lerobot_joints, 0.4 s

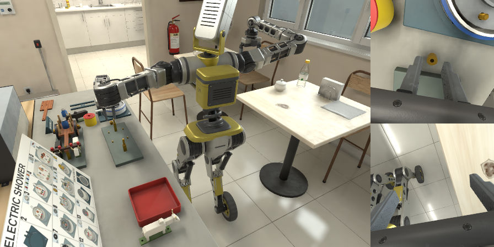R joints 31 104 -8 119 -67 104 -153, 287 -404 241, 0 0 -100, 0 -100 0, 110. L joints 88 123 -100 125 84 -80 8, 185 491 42, 0 0 -100, 11 -99 0, 30. Torso joints 389. Base. Camera -966 478 697, 79 -28 -54, -34 -94 -1
{"right_j1.pos": 30.9, "right_j2.pos": 104.2, "right_j3.pos": -8.1, "right_j4.pos": 118.6, "right_j5.pos": -67.4, "right_j6.pos": 104.0, "right_j7.pos": -153.5, "right_grip.pos": 100, "left_j1.pos": 87.8, "left_j2.pos": 123.5, "left_j3.pos": -99.9, "left_j4.pos": 125.1, "left_j5.pos": 84.2, "left_j6.pos": -79.8, "left_j7.pos": 8.2, "left_grip.pos": 28, "t1.pos": 388.6, "forward.pos": 0.0, "left.pos": 0.0, "turn_left.pos": 0.0}

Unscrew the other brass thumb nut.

{"right_j1.pos": 31.0, "right_j2.pos": 104.1, "right_j3.pos": -8.5, "right_j4.pos": 118.7, "right_j5.pos": -67.6, "right_j6.pos": 103.8, "right_j7.pos": -153.4, "right_grip.pos": 100, "left_j1.pos": 90.8, "left_j2.pos": 113.7, "left_j3.pos": -88.7, "left_j4.pos": 120.9, "left_j5.pos": 90.7, "left_j6.pos": -91.9, "left_j7.pos": 2.0, "left_grip.pos": 25, "t1.pos": 390.0, "forward.pos": 0.0, "left.pos": 0.0, "turn_left.pos": 0.0}
